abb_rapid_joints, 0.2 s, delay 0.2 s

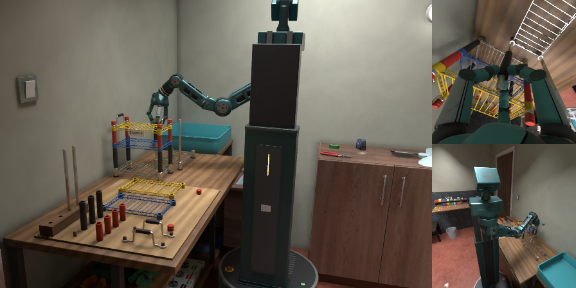R joints -107 51 75 -6 -79 -159, -106 596 235, -17 12 -98, -4 -99 -11, 17, tips 0 -17 152, 14 8 152, -14 8 153. Torso joints 661. Base. Camera -1786 -259 603, 92 29 -24, 31 -95 2
MoveAbsJ [-106.7,51.0,74.9,-6.3,-79.0,-159.2], vmax, fine, tool0;
g_MoveTo 16.7;
Set_thumb [0.0,-17.4,152.1];
Set_index [13.9,8.0,152.2];
Set_middle [-14.3,8.3,152.6];
Set_torso [661.4];
Set_base [0.0,0.0,0.0];

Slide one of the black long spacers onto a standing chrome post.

MoveAbsJ [-101.3,37.5,86.3,6.1,-64.1,-156.3], vmax, fine, tool0;
g_MoveTo 2.3;
Set_thumb [0.0,-13.3,150.1];
Set_index [11.5,5.6,151.0];
Set_middle [-10.2,3.4,149.8];
